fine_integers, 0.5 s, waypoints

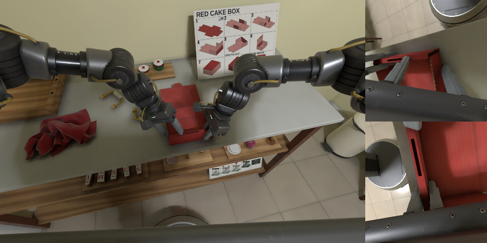R 463 -103 26, -5 30 -95, 98 18 0, 13. L 465 25 54, -18 -43 -89, 26 85 -46, 67. Base. Camera 121 -2 589, 59 -2 -81, -4 -100 0
46315,-10308,2627,-18472,-22205,-2915,1317,46452,2453,5388,-4564,-29074,7038,6657,0,0,0

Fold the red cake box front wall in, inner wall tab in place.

46530,-10416,2605,-18467,-22192,-2903,3021,46462,2515,5392,-4489,-29215,6557,6530,-7,0,3
